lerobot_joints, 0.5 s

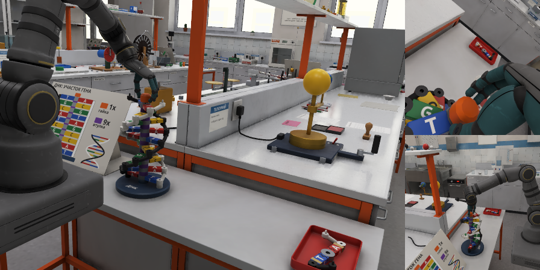R joints -3 13 19 101 -40 77 129, 468 35 301, 17 5 -98, -2 -100 -5, 39, tips 13 13 104, 18 65 105, 3 65 105. Torso joints 573. Base. Camera -341 -646 487, 83 49 -27, 52 -85 7
{"j1.pos": -2.9, "j2.pos": 13.3, "j3.pos": 19.1, "j4.pos": 100.7, "j5.pos": -40.3, "j6.pos": 77.2, "j7.pos": 129.4, "grip.pos": 49, "thumb_x.pos": 12.6, "thumb_y.pos": 13.2, "thumb_z.pos": 104.2, "index_x.pos": 18.2, "index_y.pos": 65.2, "index_z.pos": 105.3, "middle_x.pos": 2.9, "middle_y.pos": 64.6, "middle_z.pos": 104.9, "t1.pos": 572.6, "forward.pos": 0.0, "left.pos": 0.0, "turn_left.pos": 0.0}

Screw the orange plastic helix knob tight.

{"j1.pos": 5.4, "j2.pos": -3.8, "j3.pos": 11.2, "j4.pos": 119.1, "j5.pos": -14.9, "j6.pos": 34.0, "j7.pos": 40.1, "grip.pos": 49, "thumb_x.pos": 13.1, "thumb_y.pos": 13.4, "thumb_z.pos": 104.2, "index_x.pos": 18.2, "index_y.pos": 65.4, "index_z.pos": 105.2, "middle_x.pos": 2.9, "middle_y.pos": 64.8, "middle_z.pos": 104.8, "t1.pos": 572.6, "forward.pos": 0.0, "left.pos": 0.0, "turn_left.pos": 0.0}
